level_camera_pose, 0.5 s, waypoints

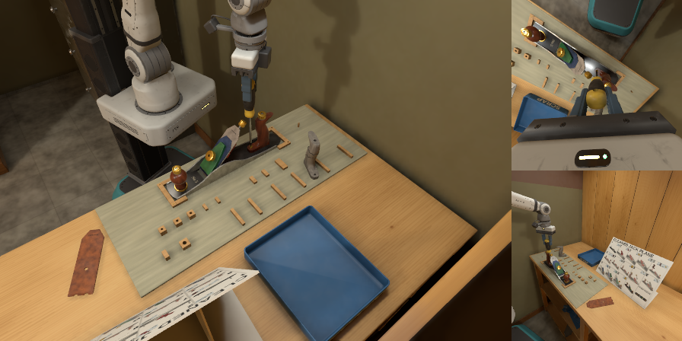R -10 480 670, 0 100 0, 28 0 96, 31. Camera 1510, 1 75 66, 100 -1 0
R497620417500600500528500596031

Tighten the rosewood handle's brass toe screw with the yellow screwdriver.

R498620418500600500599500511021
